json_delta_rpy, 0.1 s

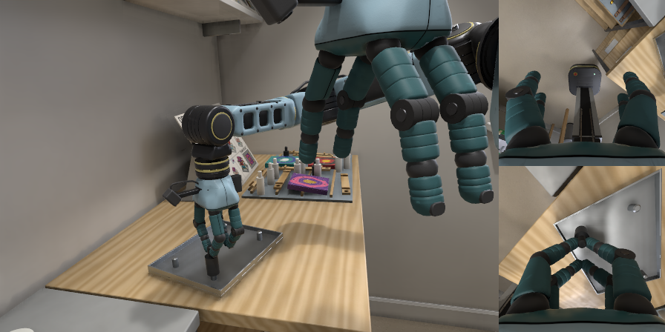R 538 -316 73, 0 0 -100, 23 -97 0, 6, tips 19 -11 130, 19 11 131, -19 6 128, -19 -5 129. L 498 40 303, 0 0 -100, 0 -100 0, 112, tips 19 66 131, 19 -66 131, -19 -66 131, -19 66 131. Base. Camera 667 241 372, -32 -91 -26, -94 35 -6

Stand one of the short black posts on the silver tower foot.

{"right": {"position": {"x": -0.5, "y": 0.2, "z": -2.4}, "grip": 0.00}}
